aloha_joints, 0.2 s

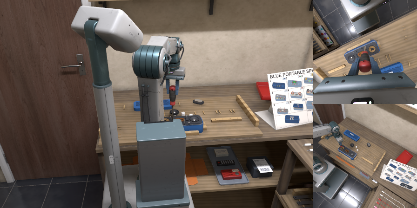R joints 18 -11 -2 116 -1 74 2, 353 -113 267, 1 -1 -100, 37 93 -1, 31. Torso joints 412. Base. Camera -734 58 820, 87 -7 -49, -10 -99 -2
[0.309, -0.198, -0.043, 2.026, -0.018, 1.298, 0.030, 0.28, 0.412, 0.000, 0.000, 0.000]

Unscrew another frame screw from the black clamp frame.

[0.369, -0.192, 0.014, 2.020, -0.014, 1.303, 0.534, 0.00, 0.412, 0.000, 0.000, 0.000]
